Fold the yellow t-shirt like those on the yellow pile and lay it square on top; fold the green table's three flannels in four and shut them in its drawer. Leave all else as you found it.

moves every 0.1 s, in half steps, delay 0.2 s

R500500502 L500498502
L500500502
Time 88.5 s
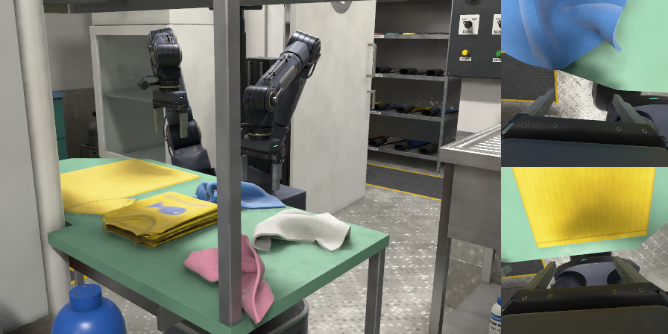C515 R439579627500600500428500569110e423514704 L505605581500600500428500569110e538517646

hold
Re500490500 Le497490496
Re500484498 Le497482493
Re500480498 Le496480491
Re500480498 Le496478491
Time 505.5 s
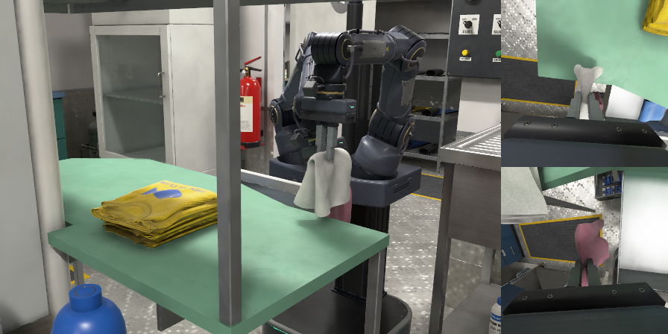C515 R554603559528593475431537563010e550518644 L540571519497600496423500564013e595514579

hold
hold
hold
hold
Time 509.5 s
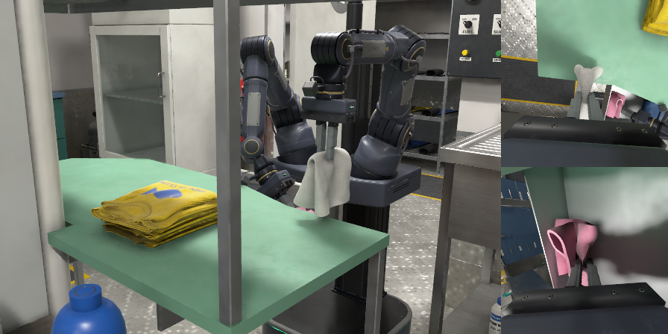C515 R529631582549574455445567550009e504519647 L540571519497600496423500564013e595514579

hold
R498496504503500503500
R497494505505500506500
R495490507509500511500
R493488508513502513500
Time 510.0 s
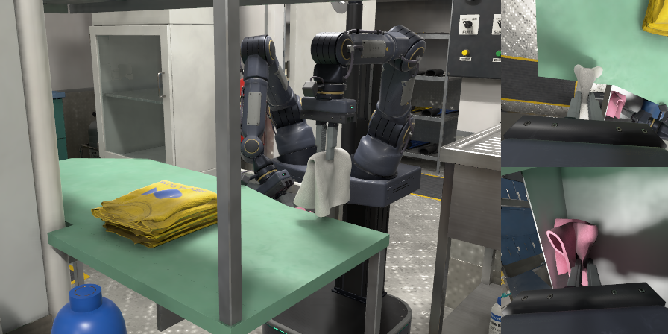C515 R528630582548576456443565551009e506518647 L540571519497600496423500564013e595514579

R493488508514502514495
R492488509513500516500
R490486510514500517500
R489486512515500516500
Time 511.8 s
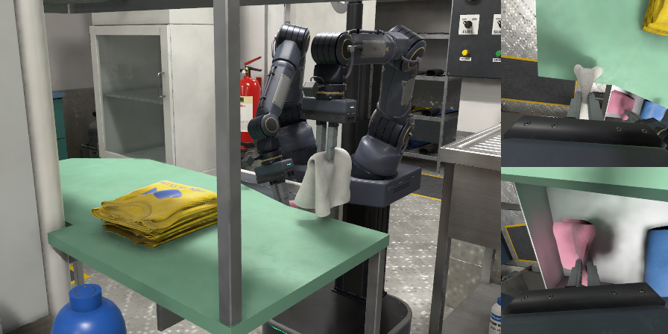C515 R523624587526593476431536563008e531511649 L540571519497600496423500564013e595514579

R487516513487498487500
R490518513486500486500e434512505
R490518513486500486500
R489520512487500484500
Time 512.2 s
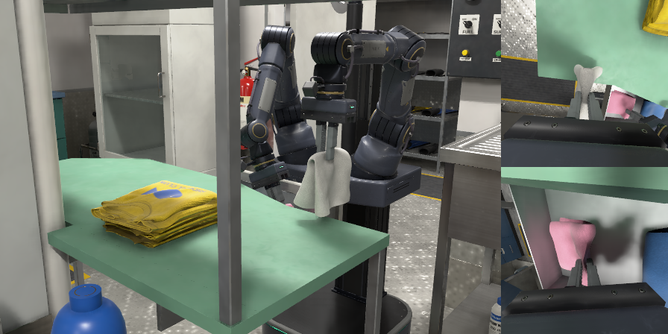C515 R520628590535588468435548559008e515512650 L540571519497600496423500564013e595514579

R490518510490500488500
R492514509492500491500
R497506505
R500502503497500497500
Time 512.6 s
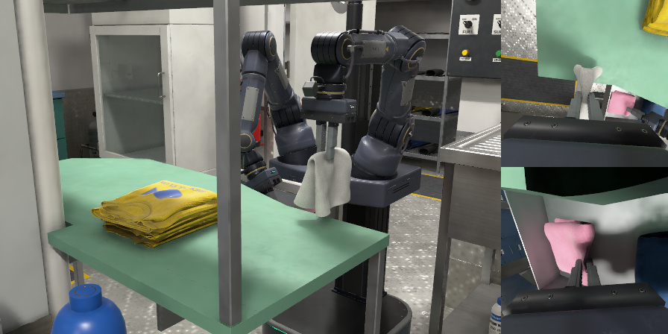C515 R518633592543581461440558555008e503516651 L540571519497600496423500564013e595514579

hold
hold
hold
hold
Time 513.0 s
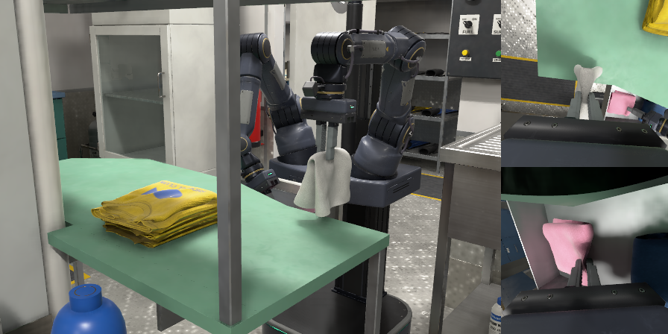C515 R518633592545580460441560554008e501517651 L540571519497600496423500564013e595514579

hold
R501500502
hold
R501500502
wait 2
R503498500500500500507
R504496499500500500510
R504494499500500500509
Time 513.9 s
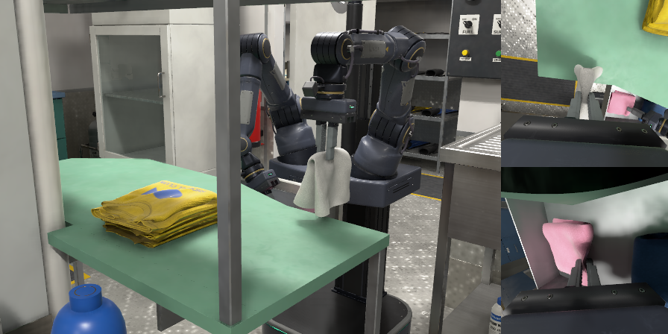C515 R518633592545580460441560554008e501517651 L540571519497600496423500564013e595514579

R505492496498500501512
R505492496
R506492498500500500515
R506494498
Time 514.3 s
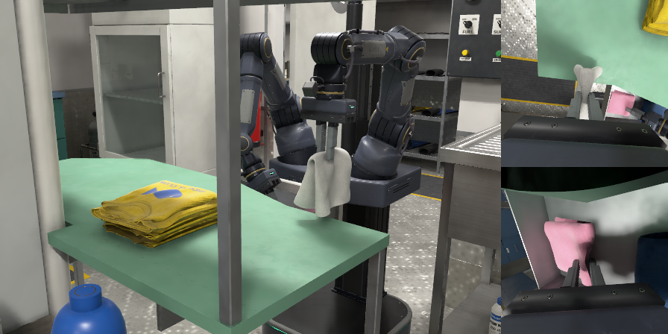C515 R519632591544580460441560554018e503516651 L540571519497600496423500564013e595514579

R504494499
hold
hold
hold
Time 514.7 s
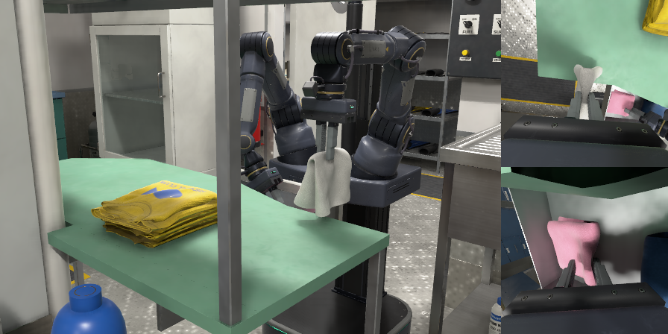C515 R520631590544580460441560554033e504516651 L540571519497600496423500564013e595514579

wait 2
R492492506
R483482514501500502503
R475474523503500503500
R471468528504500505500
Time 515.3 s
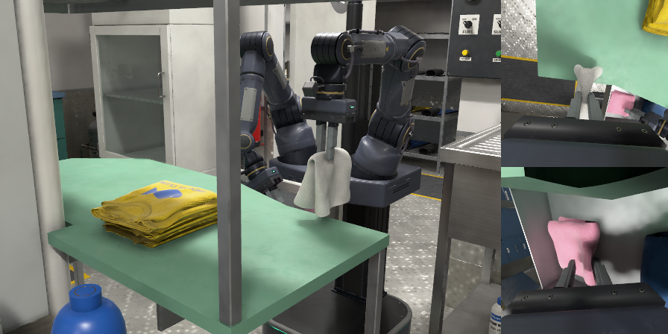C515 R519631591544580460441560554033e504515651 L540571519497600496423500564013e595514579

R472460525506500508500
R476454525509500511500
R478452523510500512500
R478454520510500512500
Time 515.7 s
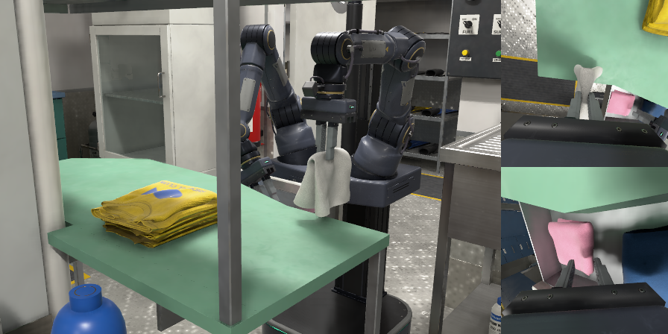C515 R513623596540584463438555556036e508507659 L540571519497600497423500564013e595514579

R484464515509500508500e539482513
R489474512508500507500e529488507
R493484508e515494503
Re503498500
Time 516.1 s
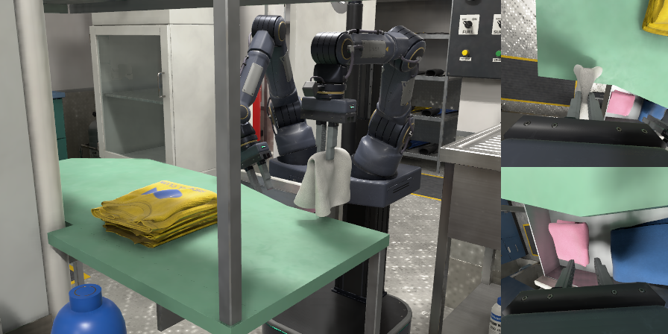C515 R509615600534588468435547560036e515503662 L540571519497600496423500564013e595515579

hold
hold
hold
Re475500510
Re449500523
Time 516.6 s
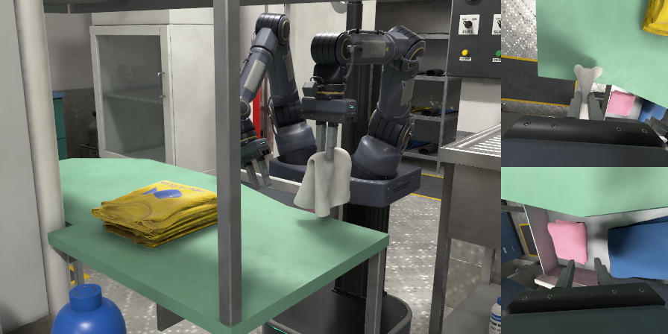C515 R508613601533590470434544561036e517502663 L540571519497600496423500564013e595514579

Re439502526
Re443506525
Re446510523
Re446512523
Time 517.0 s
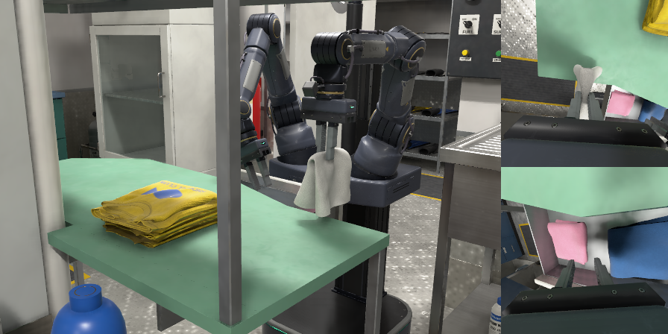C515 R508613601533590470434544561036e508502667 L540571519497600496423500564013e595514579

Re450514520
Re453516518
Re453518518
Re454520517
